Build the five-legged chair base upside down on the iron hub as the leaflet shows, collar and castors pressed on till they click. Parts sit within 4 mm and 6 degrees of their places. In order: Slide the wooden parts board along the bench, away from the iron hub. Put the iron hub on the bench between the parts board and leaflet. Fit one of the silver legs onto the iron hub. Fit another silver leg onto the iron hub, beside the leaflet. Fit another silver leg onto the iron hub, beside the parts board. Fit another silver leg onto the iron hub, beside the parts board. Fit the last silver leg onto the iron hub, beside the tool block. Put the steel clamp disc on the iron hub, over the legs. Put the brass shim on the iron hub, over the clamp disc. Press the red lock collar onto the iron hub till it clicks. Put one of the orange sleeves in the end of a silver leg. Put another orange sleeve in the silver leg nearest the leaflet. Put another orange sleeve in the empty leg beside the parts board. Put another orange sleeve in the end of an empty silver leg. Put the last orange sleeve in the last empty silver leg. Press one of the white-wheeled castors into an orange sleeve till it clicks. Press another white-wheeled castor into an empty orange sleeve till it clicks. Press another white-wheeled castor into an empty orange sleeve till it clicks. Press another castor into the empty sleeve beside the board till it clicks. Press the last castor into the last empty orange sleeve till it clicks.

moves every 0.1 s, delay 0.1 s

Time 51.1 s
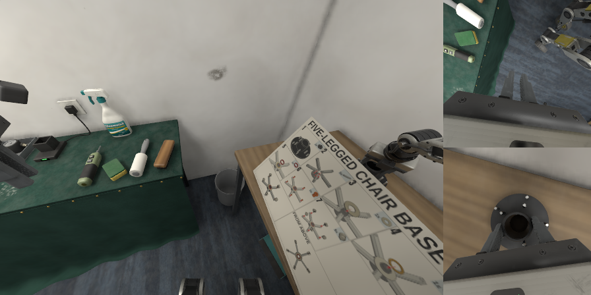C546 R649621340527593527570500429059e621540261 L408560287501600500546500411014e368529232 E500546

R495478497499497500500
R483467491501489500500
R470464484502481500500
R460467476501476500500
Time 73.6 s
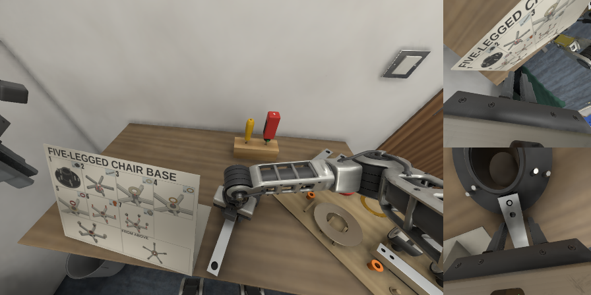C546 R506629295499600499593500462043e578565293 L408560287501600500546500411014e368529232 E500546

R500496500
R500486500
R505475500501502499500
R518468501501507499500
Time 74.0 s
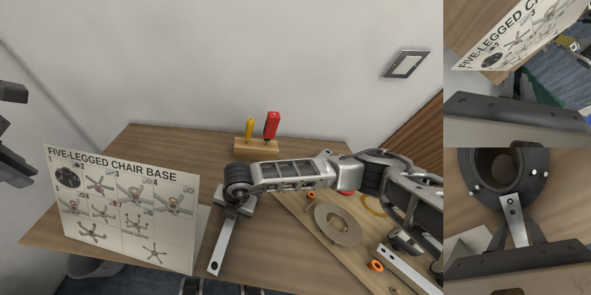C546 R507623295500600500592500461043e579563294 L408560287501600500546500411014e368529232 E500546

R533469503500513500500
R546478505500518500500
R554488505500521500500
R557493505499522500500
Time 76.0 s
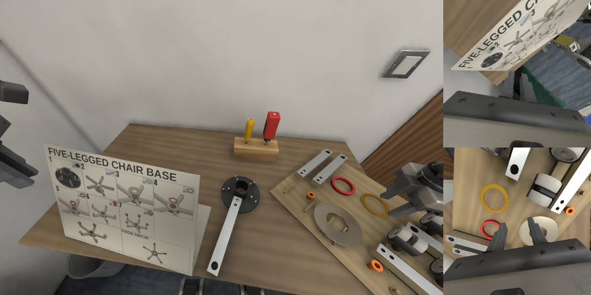C546 R625606294500600500461500408043e627525226 L408560287501600500546500411014e368529232 E500546

R557496492500522500500e499499493
R557496491500522500500e500500499
R553496491500520500500e501503503
R544497493500517499500
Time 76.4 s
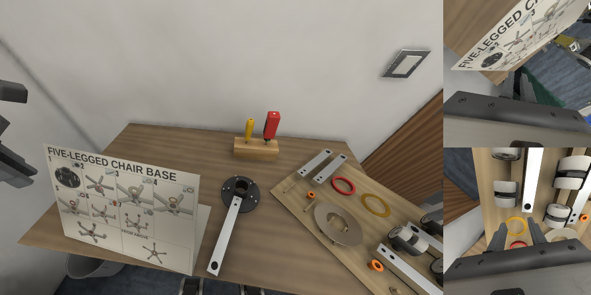C546 R649604290499600501434500425043e627525225 L408559287501600500546500411014e368529232 E500546

R531499495500512499500
R515499497500506499500
hold
R500500500
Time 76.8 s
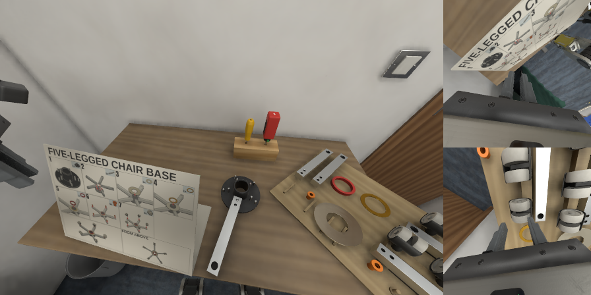C546 R657604288500600501426501433043e627526226 L408560287501600500546500411014e368529232 E500546

hold
B497500497
R500500500 B486500487
B471501472
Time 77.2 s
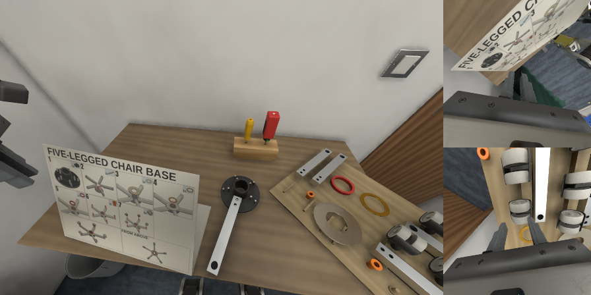C546 R657604288501600500426500433043e628526226 L408560287501600500546499411014e368529231 E500546

R501499496 B460501461
L501499498 B459501460
B468501470
B484501485
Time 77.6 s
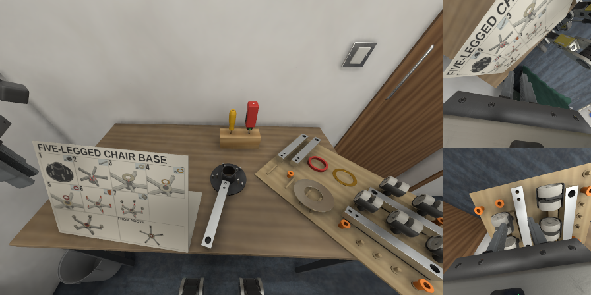C545 R657604288501600501426501433043e627526227 L408559288501600500546500411014e367529233 E500546

R499500504 L498501502
L499501502
hold
hold
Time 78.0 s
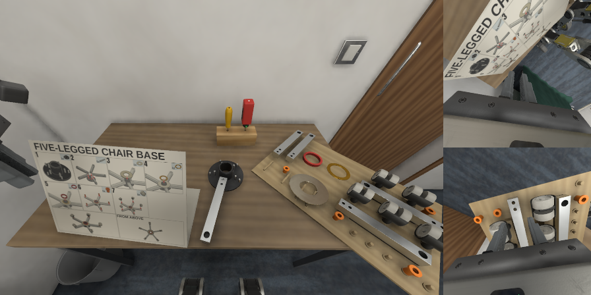C546 R657604289501600500426501433043e627526226 L408560287501600500546500411014e368529232 E500546

hold
hold
R501512501
R502524502
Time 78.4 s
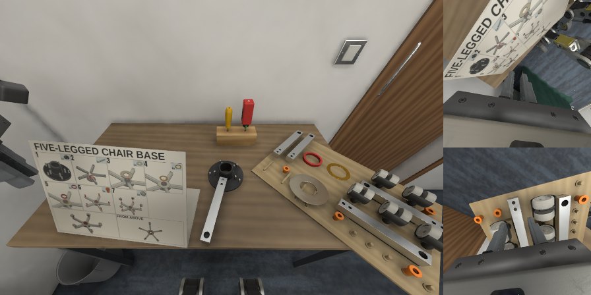C546 R658605289501600501426501433043e628526227 L408560287501600500546500411014e368529232 E500546

R502530502499500501500
R501531501
R500531500
R500529500
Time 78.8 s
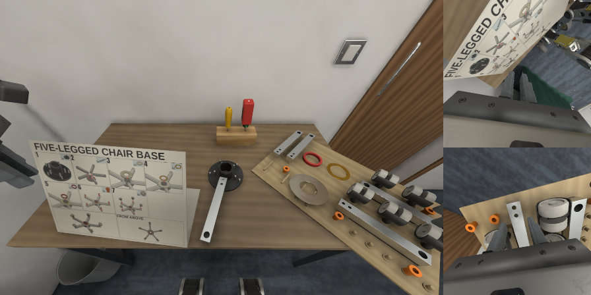C546 R658619289500600500426499433043e628530233 L408560287501600500546500411014e368529232 E500546

R500524500
R500517500
R500509500
hold
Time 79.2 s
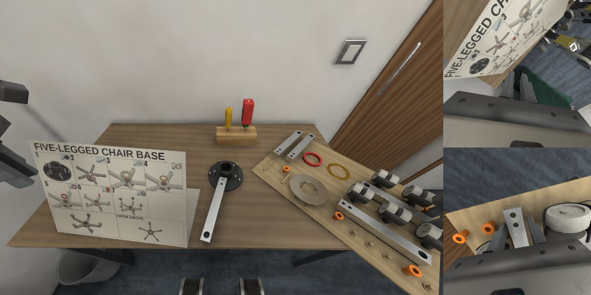C546 R658627289500600500426499433043e628533237 L408560287501600500546500411014e368529232 E500546

hold
hold
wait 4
R500500501500500500460
R500500501500500500460
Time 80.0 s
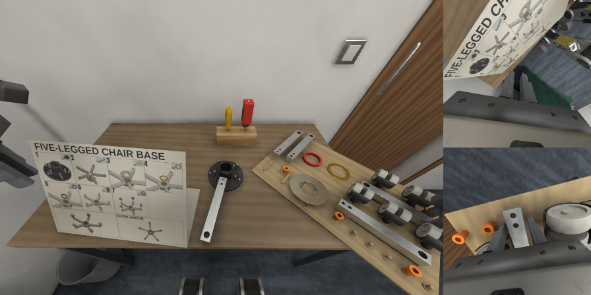C546 R658627289500600500426500433030e628533237 L408560287501600500546500411014e368529232 E500546

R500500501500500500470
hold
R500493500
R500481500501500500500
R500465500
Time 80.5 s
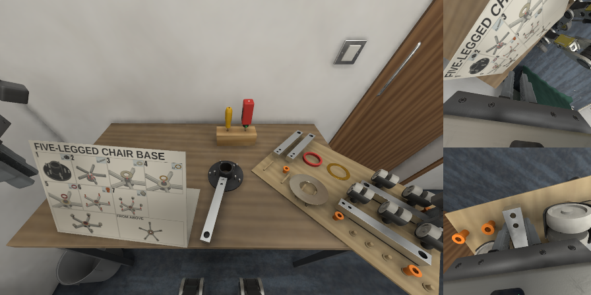C546 R658625289500600499426500433030e628531235 L408560287501600500546500411014e367529232 E500546

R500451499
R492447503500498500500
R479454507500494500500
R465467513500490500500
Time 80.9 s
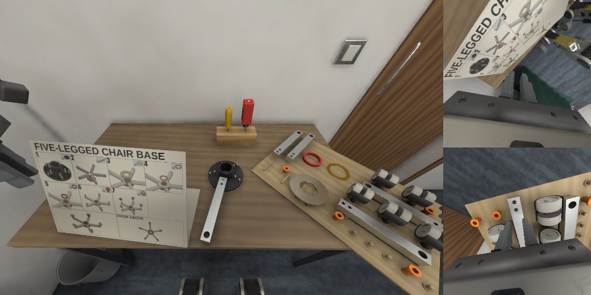C546 R656605291501600501428501431000e627525227 L408560287501600500546500411014e368529232 E500546

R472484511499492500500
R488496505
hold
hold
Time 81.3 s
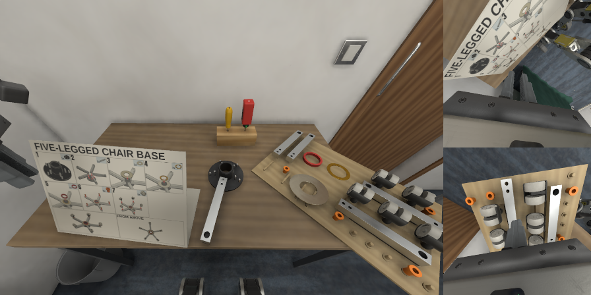C546 R647598294501600500434501425000e627525226 L408560287501600500546500411014e368529232 E500546

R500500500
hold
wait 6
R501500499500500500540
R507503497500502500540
